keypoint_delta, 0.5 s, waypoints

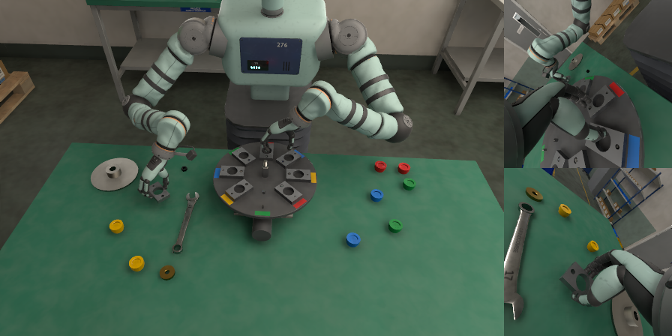R -282 778 695, 0 100 0, -74 0 -67, 35, tips 13 15 104, 17 62 105, 3 62 105. L 75 697 794, 0 100 0, 100 0 0, 52, tips 13 -7 105, 18 -71 105, 3 -72 105. Base. Camera 822, 0 70 71, 100 1 0

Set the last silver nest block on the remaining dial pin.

R544470491475500499521500500t500521495i500487497m500492498 L616503473494499515507499484t500500500i500499500m500500500 B500500500
